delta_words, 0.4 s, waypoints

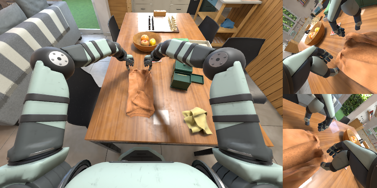R 43 465 544, -5 100 -3, -44 0 90, 34, tips 13 16 104, 18 62 106, 3 63 105, -11 63 102. L -76 467 550, 4 100 -3, -40 -1 -92, 34, tips 13 -16 104, 18 -63 105, 3 -63 105, -11 -63 102. Base. Head 0 55. Camera 1277, 0 82 57, 100 0 0

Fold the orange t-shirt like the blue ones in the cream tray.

R right 2 down 14 away 10 tipnear 1 cw 2 tipleft 1t500500500i500500499m500500501r500500500 L right 18 down 12 away 6 ccw 1 tipright 1 close 1t500500500i500500500m500500500r500500500 B500500501
